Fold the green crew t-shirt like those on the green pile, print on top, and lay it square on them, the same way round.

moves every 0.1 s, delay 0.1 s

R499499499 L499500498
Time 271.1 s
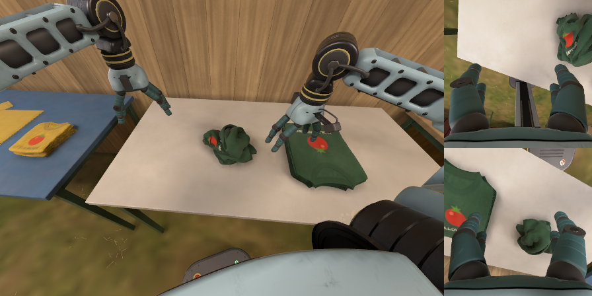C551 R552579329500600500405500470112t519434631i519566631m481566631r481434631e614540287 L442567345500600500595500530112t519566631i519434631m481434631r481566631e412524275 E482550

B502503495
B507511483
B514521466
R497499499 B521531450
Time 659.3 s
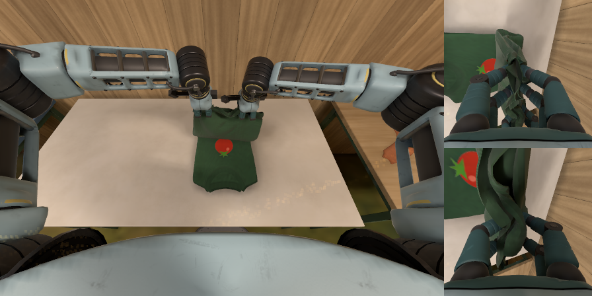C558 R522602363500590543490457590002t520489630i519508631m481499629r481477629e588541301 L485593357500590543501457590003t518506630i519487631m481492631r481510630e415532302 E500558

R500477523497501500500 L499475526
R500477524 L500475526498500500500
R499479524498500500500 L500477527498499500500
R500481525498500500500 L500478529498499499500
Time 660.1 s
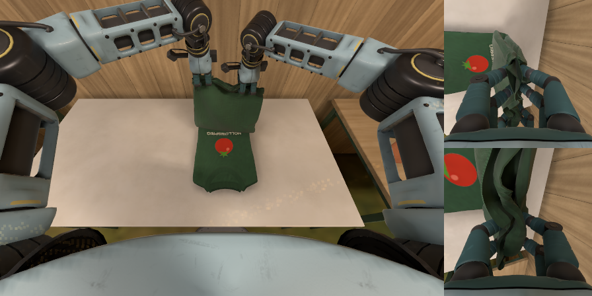C559 R522589380500593537492463593002t520489630i519508631m481499629r481477629e577538305 L484579376501593537499463593003t518506630i519487631m481492631r481510630e426530304 E500558

R500488517 L500486520
hold
hold
hold
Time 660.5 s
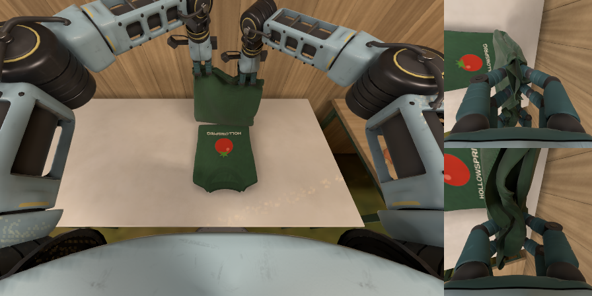C559 R522586386500593536492464593002t520489630i519508631m481499629r481477629e570537306 L485575383500594535498465594003t518506630i519487631m481492631r481510630e434530305 E500558

R500499498
hold
hold
hold
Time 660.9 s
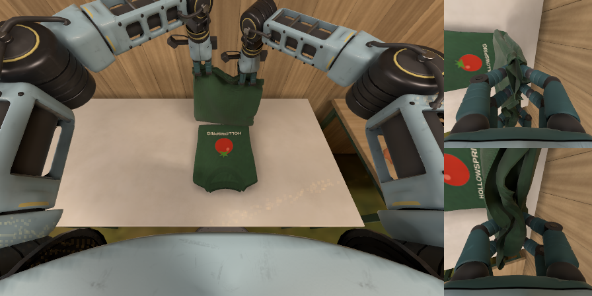C558 R522586386500593536492464593002t520489630i519508631m481499629r481477629e571537306 L485575383500593536498464593003t518506630i519487631m481492631r481510630e434530306 E500558

R500500499
hold
hold
hold
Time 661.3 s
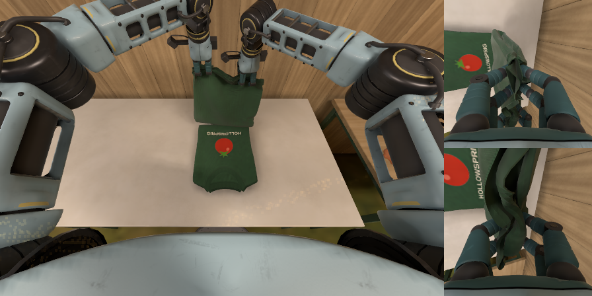C559 R522586386500593536492464593002t520489630i519508631m481499629r481477629e570537306 L485575383500593536498464593003t518506630i519487631m481492631r481510630e434530306 E500558

hold
hold
hold
hold
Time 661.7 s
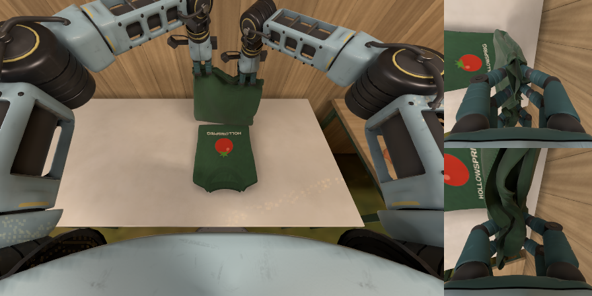C559 R522586386500593536492464593002t520489630i519508631m481499629r481477629e570537306 L485575383500593536498464593003t518506630i519487631m481492631r481510630e434530306 E500558

hold
hold
hold
hold
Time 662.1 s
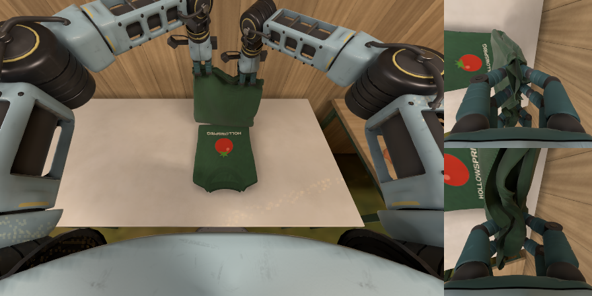C559 R522586386500593536492464593002t520489630i519508631m481499629r481477629e570537306 L485575383500593536498464593003t518506630i519487631m481492631r481510630e434530306 E500558

hold
hold
hold
hold
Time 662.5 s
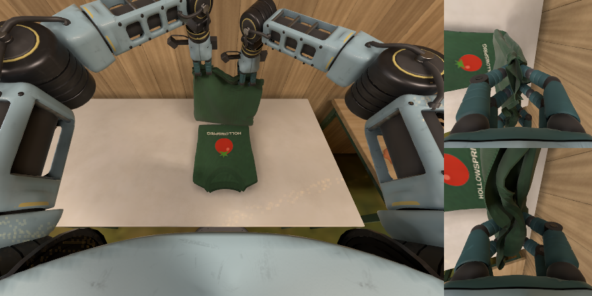C559 R522586386500593536492464593002t520489630i519508631m481499629r481477629e570537306 L485575383500593536498464593003t518506630i519487631m481492631r481510630e434530306 E500558

hold
hold
hold
R497493500499500500500 L495499501500501500500
R494488502499501500500 L491499504
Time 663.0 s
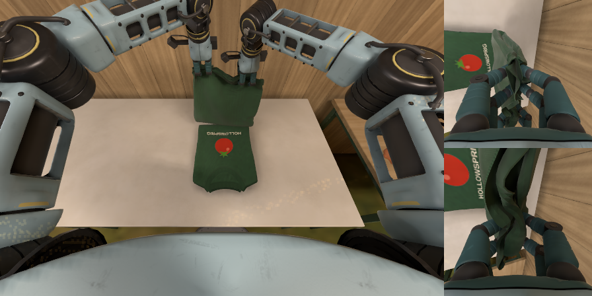C559 R522586386500593536492464593002t520489630i519508631m481499629r481477629e570537306 L485575383500593536498464593003t518506630i519487631m481492631r481510630e434530306 E500558

R491486505 L487500507500502500500
R489490505500502500500 L485502508500502501500
R489497505500502500500 L487506507500503501500
R491504503 L489510506
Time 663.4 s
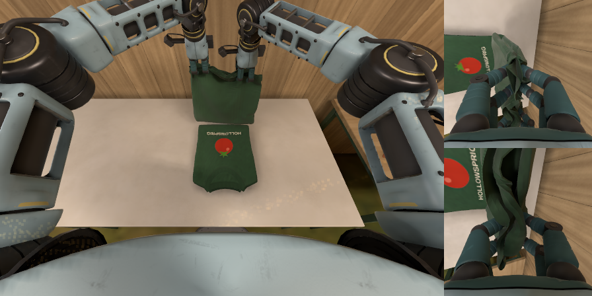C559 R520583388500594535493465593002t520489630i519508631m481499629r481477629e565536307 L481575386501593536500464593003t518506630i519487631m481492631r481510630e433531306 E500558

R495511499 L494514501500502501500
R498515495 L497517497
R500517490501500500500 L500517491501501501500
R501517486 L500516487
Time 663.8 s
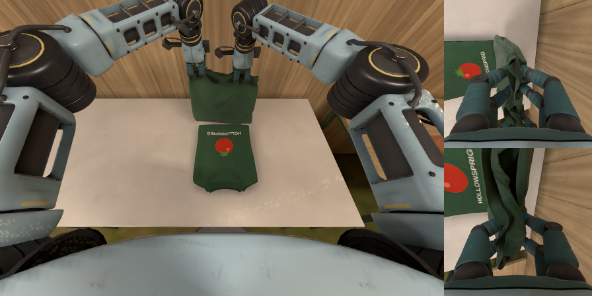C559 R517585389501594535495465593002t520489630i519508631m481499629r481477629e562538307 L479579387500593536503464593003t518506630i519487631m481492631r481510630e432533306 E500558

R501516484501500500500 L500515484501500500500
R501515483501500501500 L499515483501500500500
R500514483501500501500 L500515483501500500500e487501496
R500513483501500500500 L501514482502500500500
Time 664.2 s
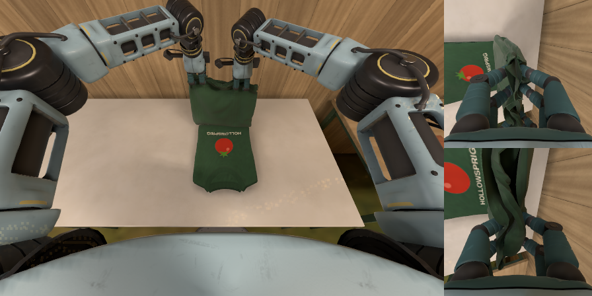C559 R517591385501593537495463593002t520489630i519508631m481499629r481477629e568539307 L478585383500593537504463593003t518506630i519487631m481492631r481510630e426534306 E500558

R501513482502500500500 L501513482
R502512482 L501512481502500500500
R502512482502500500500 L500512482502501500500
R501512482 L501512481502501500500
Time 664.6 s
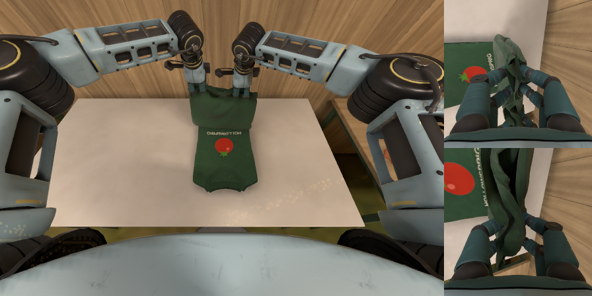C559 R518595379500592539495461592002t520489630i519508631m481499629r481477629e574540306 L479589378500592539504461592003t518506630i519487631m481492631r481510630e422534304 E500558

R501512482502500500500 L500513482
R500512482 L501513481502500500500
R501512483502500500500 L500513482
R501512482 L501513481502500500500
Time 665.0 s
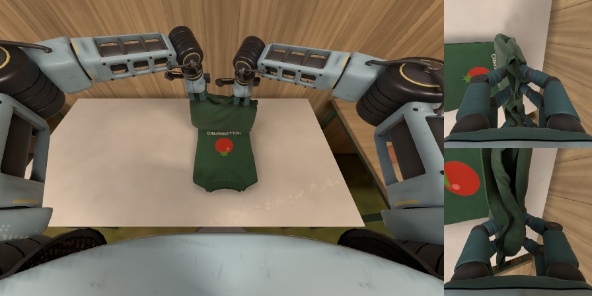C558 R518600374500591541495459591002t520489630i519508631m481499629r481477629e578541305 L479594372500591541505459591003t518506630i519487631m481492631r481510630e418534303 E500558

R501512483502500500500e509501497 L501512482502500500500
R501512482e506499498 L501513482502501500500
R501511483502499500500e506500498 L501513482
R501511483 L501514482501500500500
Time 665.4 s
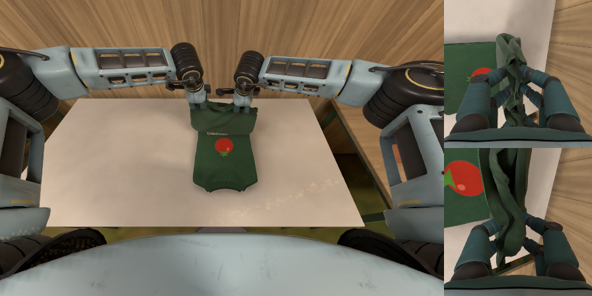C558 R518604369500590543495457590002t520489630i519508631m481499629r481477629e581542304 L479598366500590544506456590003t518506630i519487631m481492631r481510630e415535302 E500558

R501511484502499499500 L501513482502500500500
R502512484 L501513482
R502512483502500499500 L501513482502500500500
R501512483502500500500 L501513482502500500500
